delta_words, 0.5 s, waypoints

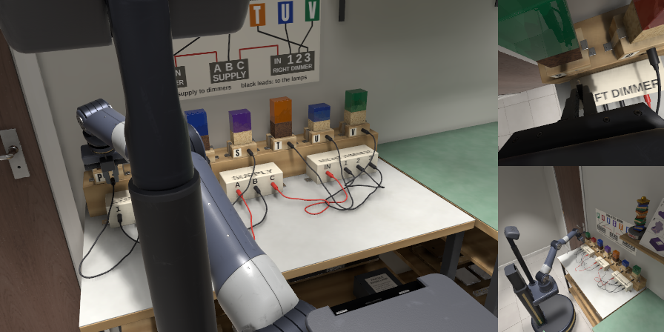R -397 488 990, -13 91 40, 94 -1 33, 11. Base. Camera 621, -2 43 90, 100 5 0

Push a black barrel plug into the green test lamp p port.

R left 2 away 4 tipaway 0 close 11 B500500500
